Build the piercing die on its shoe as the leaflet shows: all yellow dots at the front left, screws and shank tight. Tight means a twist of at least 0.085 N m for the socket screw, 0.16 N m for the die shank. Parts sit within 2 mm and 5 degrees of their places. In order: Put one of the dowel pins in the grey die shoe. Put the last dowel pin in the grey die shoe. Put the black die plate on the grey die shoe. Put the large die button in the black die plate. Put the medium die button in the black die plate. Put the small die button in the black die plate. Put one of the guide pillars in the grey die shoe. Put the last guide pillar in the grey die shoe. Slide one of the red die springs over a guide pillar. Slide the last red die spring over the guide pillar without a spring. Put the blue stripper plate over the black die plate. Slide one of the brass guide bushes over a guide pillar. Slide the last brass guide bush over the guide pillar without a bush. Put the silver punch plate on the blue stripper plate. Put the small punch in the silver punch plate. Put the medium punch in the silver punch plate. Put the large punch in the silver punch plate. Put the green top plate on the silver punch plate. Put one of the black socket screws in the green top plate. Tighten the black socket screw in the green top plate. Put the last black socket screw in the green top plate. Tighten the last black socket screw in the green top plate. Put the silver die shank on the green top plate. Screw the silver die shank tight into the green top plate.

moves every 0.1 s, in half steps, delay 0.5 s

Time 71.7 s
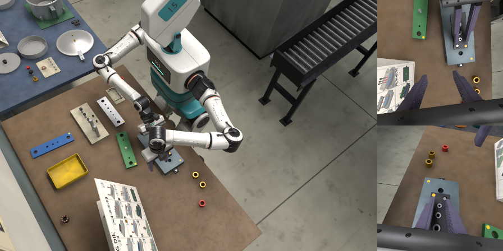C559 R494852418540573445420500440025e414797509 L489823387500600500580500560067e562771394

R493448510507500505500 L468468521
R480428525510500507500 L446458538
R464422540513500509500 L431462549
R450426555515500510500e473430530 L423474556e427456502
R441438566515500510500 L419488558
R435452574515500510500 L416498558
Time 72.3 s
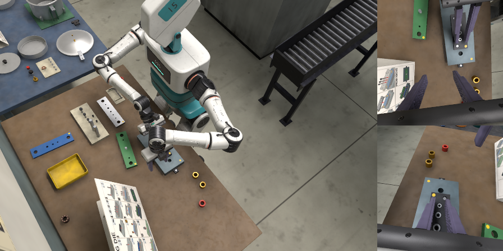C559 R494848419540574446420500441025e414793509 L486821388500600500580500560067e558769393

R428464579517500510500 L414506559
R426472582517500510500 L416510558
R426478582516500512500 L418510559e418480522
R425482584516498512500 L416508558
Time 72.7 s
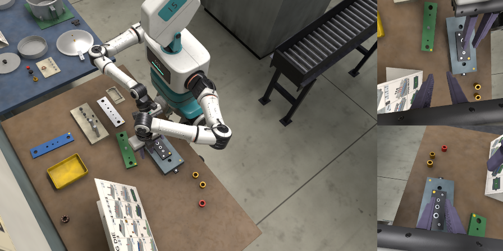C559 R487834427535581452419500441025e410782512 L474815397500600500580500560034e547762393

R425486584517498510500 L416508558
R424490586516500509500 L416510558
R424492586515500510500 L418510557
R423496587516500512500 L416510558500502503500
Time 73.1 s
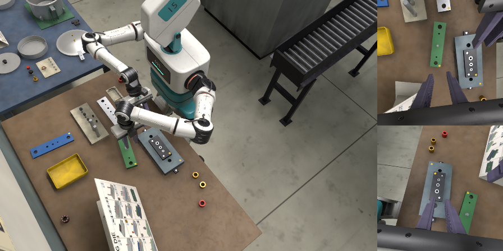C559 R470825446527589463419500441025e401773528 L453815411501600500580499560034e523756397

R424502586516500512500 L419514558
R422504585516500512500e492494573 L420524556e423508556
R421506586516500512500e496494571 L423532553
R423510587517502510500e498502572 L438542542
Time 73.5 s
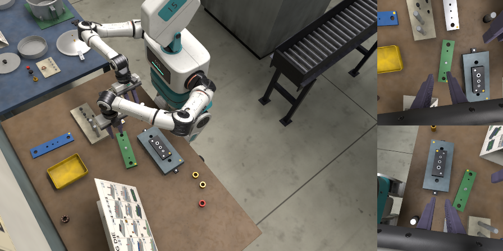C559 R453821464520594472420500440025e395770544 L435817424501600500580499560034e504755405

R424512586517500510500e499506573 L455548529
R425510584516500512500 L473544517
R428508584516500512500 L485532511
R438504573515500510500 L492518504
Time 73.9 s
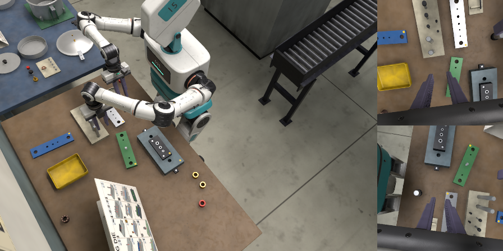C559 R437821482512598482420499440025e392770560 L417821436501600500580499560034e487757417

R450500555511500508500
R472500529 L501502498500500500500
hold
hold
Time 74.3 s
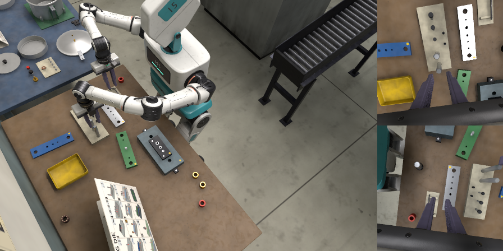C559 R420823500504600493420500440025e393772576 L408831442500600500580500560034e480762422

R500500500
L500502500
L500512500
L498526499
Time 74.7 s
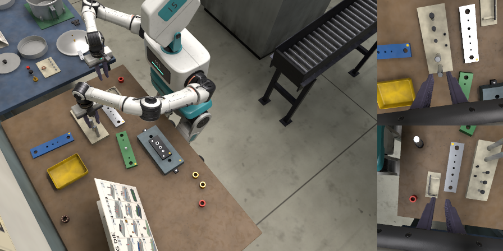C559 R412823510500600499420500440025e394772582 L407832443500600500580500560034e480763422

L498542499
L500550500
L500542500
L500526500
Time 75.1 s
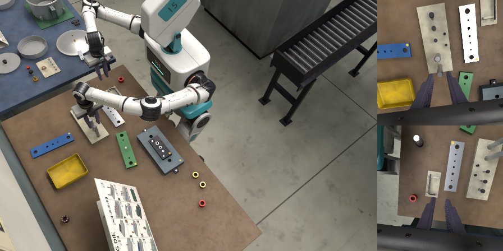C559 R411823510500600500420500440025e394772582 L407833443500600500580500560034e480763422

L500512500
hold
L500500500
L500500500500500500474
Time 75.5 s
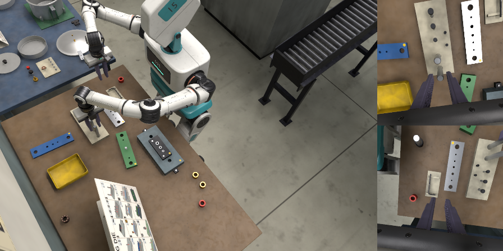C559 R411823510500600500420500440025e394772582 L407842442500600500580500560034e479768421

hold
hold
hold
hold
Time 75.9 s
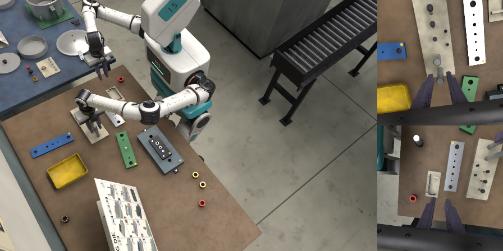C559 R411823510500600500420500440025e394772582 L407844442500600500580500560034e479768421

hold
L500496500
L500484500
L500466500
R500500500 L500454500
